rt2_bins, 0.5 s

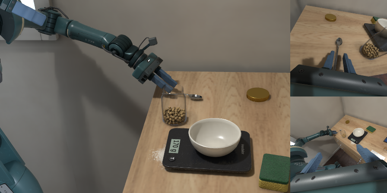R 306 -90 1338, 38 67 -64, 81 -57 -12, 110. L 515 371 917, 79 -21 -58, -26 -97 0, 28. Camera 690 -794 1572, -19 84 -50, 98 18 -8

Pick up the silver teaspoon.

0 128 128 128 128 128 128 0 134 130 123 128 128 128 204
